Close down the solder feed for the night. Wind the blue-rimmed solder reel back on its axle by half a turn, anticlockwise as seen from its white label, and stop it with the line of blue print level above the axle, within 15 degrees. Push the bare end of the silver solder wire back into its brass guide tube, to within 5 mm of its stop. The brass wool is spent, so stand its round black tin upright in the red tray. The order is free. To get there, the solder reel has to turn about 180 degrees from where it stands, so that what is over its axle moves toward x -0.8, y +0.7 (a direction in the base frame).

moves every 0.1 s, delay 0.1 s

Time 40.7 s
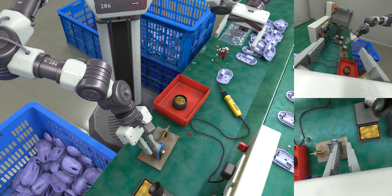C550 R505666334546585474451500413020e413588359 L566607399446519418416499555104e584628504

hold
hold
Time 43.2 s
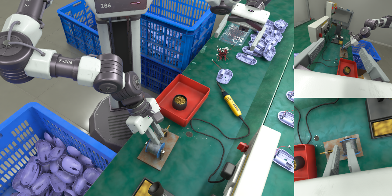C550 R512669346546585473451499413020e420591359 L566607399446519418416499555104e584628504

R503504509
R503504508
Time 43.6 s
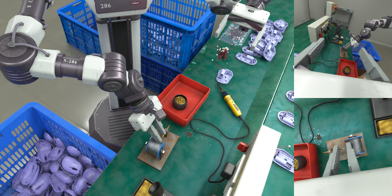C550 R514670349546585473451499413019e422592359 L566607399446519418416499555104e584628504

hold
R496488504500500499500
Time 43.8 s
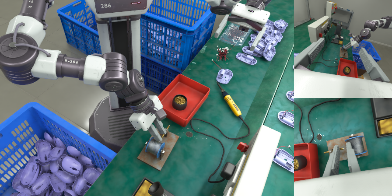C550 R514670349546585473451499413019e422592359 L566607399446519418416499555104e584628504

R491478509499500497500
R478475515496500493500
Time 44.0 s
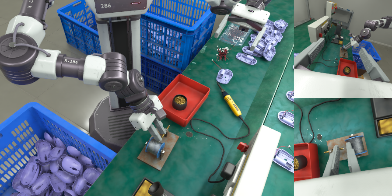C550 R513667349547584473451500413020e419590359 L566607399446519418416499555104e584628504

R465481520494500490540
R459486522494500488540
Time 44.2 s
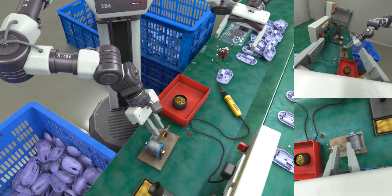C550 R509663353551581471451500413020e409591360 L567607399446519418416499555104e584628504

R461489521495499488540
R470492516496499491540
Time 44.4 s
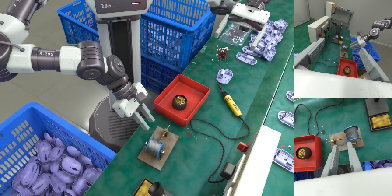C550 R500660357557575468451500413032e396595364 L566607399446519418416499555104e584628504

R480494511496500494533
R490496506
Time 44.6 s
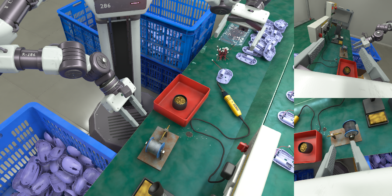C550 R495659360561571466451500413050e388597367 L566607399446519418416499555104e584628504

hold
hold
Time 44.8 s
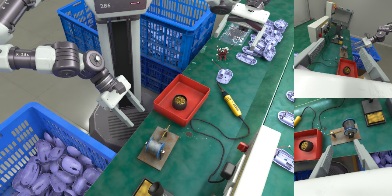C550 R493658361562570465451500413068e387598368 L566607399446519418416499555104e584628504

hold
hold
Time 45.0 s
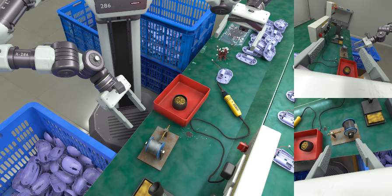C550 R493658361562570465451500413070e387598368 L566607399446519418416499555104e584628504

hold
hold
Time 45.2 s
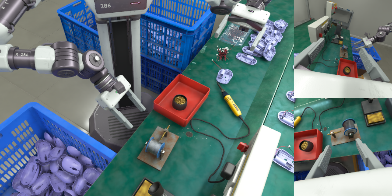C550 R493658361562570465451500413070e387598368 L566607399446519418416499555104e584628504

hold
hold
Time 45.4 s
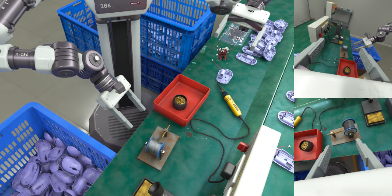C550 R493658361562570465451500413070e387598369 L566607399446519418416499555104e584628504

hold
hold
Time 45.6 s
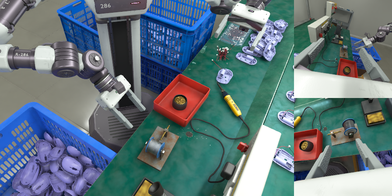C550 R493658361562570465451500413070e387598369 L566607399446519418416499555104e584628504

done
